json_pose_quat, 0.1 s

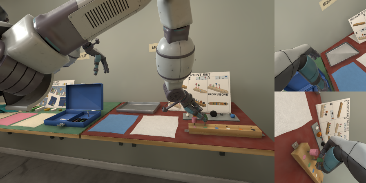R 596 -719 81, 0 -70 -71, 100 2 -2, 7, tips 22 38 153, 24 78 155, 7 52 82. L 688 -80 352, 0 0 -100, -100 0 0, 119, tips 22 14 152, 30 -130 154, 6 -130 154. Base. Camera -203 -653 412, 92 33 -21, 32 -94 -9
{"right": {"position": [0.596, -0.719, 0.081], "rotation": [0.263, 0.645, 0.663, -0.273], "gripper": 0.007, "thumb": [0.022, 0.038, 0.153], "index": [0.024, 0.078, 0.155], "middle": [0.007, 0.052, 0.082]}, "left": {"position": [0.688, -0.080, 0.352], "rotation": [0.002, 0.708, -0.707, 0.000], "gripper": 0.119, "thumb": [0.022, 0.014, 0.152], "index": [0.030, -0.130, 0.154], "middle": [0.006, -0.130, 0.154]}, "base": [0.000, 0.000, 0.000]}

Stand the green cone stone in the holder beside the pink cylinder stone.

{"right": {"position": [0.596, -0.718, 0.073], "gripper": 0.000, "thumb": [0.023, 0.045, 0.151], "index": [0.024, 0.072, 0.154], "middle": [0.008, 0.052, 0.082]}}
